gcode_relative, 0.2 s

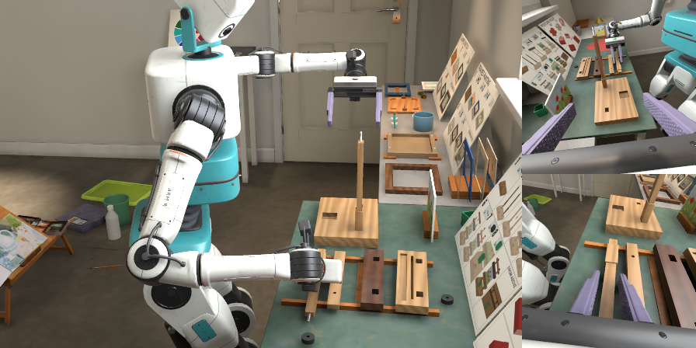R 292 -274 23, 23 78 -58, 96 -29 0, 36. L 495 195 236, -23 -83 -50, -96 27 0, 128. Base. Camera 62 -1485 796, 8 92 -38, 99 -11 -4

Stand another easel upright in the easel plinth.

T1 G91 G1 X0.1 Y0.0 Z-0.9
